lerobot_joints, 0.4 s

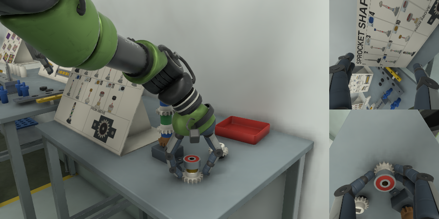R joints -4 -24 93 -41 -56 -97, 302 -262 23, 0 4 -100, -51 86 3, 44, tips 0 -31 146, 12 30 147, -12 30 147. L joints 0 -24 132 0 -104 0, 403 220 263, 69 0 -72, -72 0 -69, 126, tips 0 75 145, 12 -74 147, -12 -74 147. Torso joints 821. Base. Camera -205 -493 350, 82 48 -32, 49 -87 -4
{"right_j1.pos": -3.5, "right_j2.pos": -24.4, "right_j3.pos": 93.5, "right_j4.pos": -40.9, "right_j5.pos": -56.2, "right_j6.pos": -96.9, "right_grip.pos": 35, "right_thumb_x.pos": 0.0, "right_thumb_y.pos": -31.3, "right_thumb_z.pos": 145.6, "right_index_x.pos": 11.5, "right_index_y.pos": 30.0, "right_index_z.pos": 146.6, "right_middle_x.pos": -11.5, "right_middle_y.pos": 30.2, "right_middle_z.pos": 146.8, "left_j1.pos": 0.0, "left_j2.pos": -24.2, "left_j3.pos": 131.8, "left_j4.pos": 0.1, "left_j5.pos": -103.6, "left_j6.pos": -0.1, "left_grip.pos": 100, "left_thumb_x.pos": 0.0, "left_thumb_y.pos": 75.2, "left_thumb_z.pos": 145.4, "left_index_x.pos": 11.5, "left_index_y.pos": -73.9, "left_index_z.pos": 146.6, "left_middle_x.pos": -11.5, "left_middle_y.pos": -74.2, "left_middle_z.pos": 146.5, "t1.pos": 821.5, "forward.pos": 0.0, "left.pos": 0.0, "turn_left.pos": 0.0}

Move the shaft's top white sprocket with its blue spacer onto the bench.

{"right_j1.pos": -3.6, "right_j2.pos": -25.1, "right_j3.pos": 95.7, "right_j4.pos": -40.3, "right_j5.pos": -57.4, "right_j6.pos": -98.1, "right_grip.pos": 31, "right_thumb_x.pos": 0.0, "right_thumb_y.pos": -25.8, "right_thumb_z.pos": 144.5, "right_index_x.pos": 11.5, "right_index_y.pos": 26.9, "right_index_z.pos": 145.5, "right_middle_x.pos": -11.5, "right_middle_y.pos": 27.0, "right_middle_z.pos": 145.7, "left_j1.pos": 0.0, "left_j2.pos": -24.2, "left_j3.pos": 131.8, "left_j4.pos": 0.1, "left_j5.pos": -103.6, "left_j6.pos": -0.1, "left_grip.pos": 100, "left_thumb_x.pos": 0.0, "left_thumb_y.pos": 75.2, "left_thumb_z.pos": 145.4, "left_index_x.pos": 11.5, "left_index_y.pos": -73.9, "left_index_z.pos": 146.7, "left_middle_x.pos": -11.5, "left_middle_y.pos": -74.2, "left_middle_z.pos": 146.5, "t1.pos": 821.5, "forward.pos": 0.0, "left.pos": -0.1, "turn_left.pos": 0.0}
